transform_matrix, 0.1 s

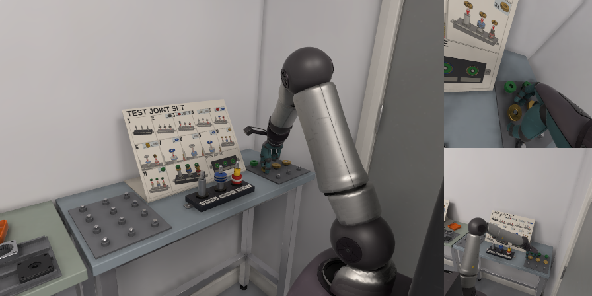R 488 -345 11, 1 0 -100, 64 -77 0, 47, tips 15 16 124, 24 78 125, 6 78 126, -10 40 66, -22 39 59. Base. Camera -28 547 428, 61 -73 -32, -76 -64 3
matrix: 0.769 0.639 0.005 0.488 0.639 -0.769 0.000 -0.345 0.004 0.003 -1.000 0.011; gripper: 0.047; thumb: 0.015 0.016 0.124; index: 0.024 0.078 0.125; middle: 0.006 0.078 0.126; ring: -0.010 0.040 0.066; little: -0.022 0.039 0.059
base: 0.000 0.000 0.000

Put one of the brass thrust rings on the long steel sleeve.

matrix: 0.769 0.639 0.006 0.488 0.639 -0.769 0.000 -0.345 0.004 0.004 -1.000 0.011; gripper: 0.039; thumb: 0.015 0.022 0.124; index: 0.024 0.072 0.125; middle: 0.006 0.071 0.125; little: -0.021 0.039 0.059
